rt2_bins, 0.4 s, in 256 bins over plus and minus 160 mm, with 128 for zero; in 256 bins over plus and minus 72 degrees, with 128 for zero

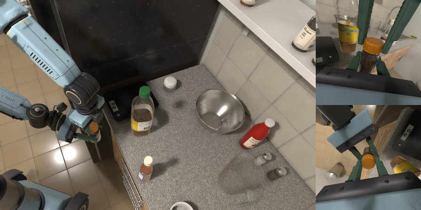R 281 -354 147, -1 0 -100, 98 -17 -1, 38. L 282 -365 92, 12 -97 -21, -99 -12 0, 42. Camera -10 -595 817, 57 6 -82, 28 -95 12

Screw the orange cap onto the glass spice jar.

0 128 128 128 128 128 128 254 128 128 128 128 128 128 180
